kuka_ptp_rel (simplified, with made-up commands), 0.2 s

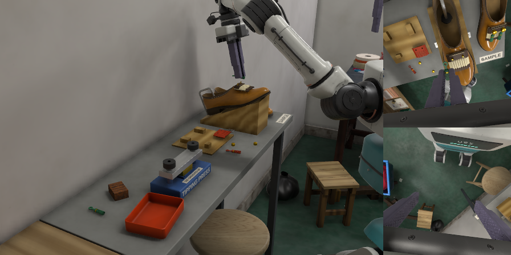R joints 162 9 -112 72 -21 108 -120, 303 -34 365, 0 0 -100, 0 100 0, 128. L joints -25 140 14 68 -33 102 42, 418 426 202, -19 -18 -97, 71 -70 0, 10. Torso joints 200. Base. Camera -880 745 570, 91 -11 -39, -12 -99 0

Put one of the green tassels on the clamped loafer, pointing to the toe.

R: PTP_REL {A1 0.03, A2 -0.09, A3 0.03, A4 -0.25, A5 0.03, A6 0.18, A7 -0.02}
L: PTP_REL {A1 -2.94, A2 0.21, A3 5.09, A4 -0.58, A5 -0.04, A6 -1.16, A7 9.23}
L: GRIP(8.0)
SET_torso({t1 -0.9})
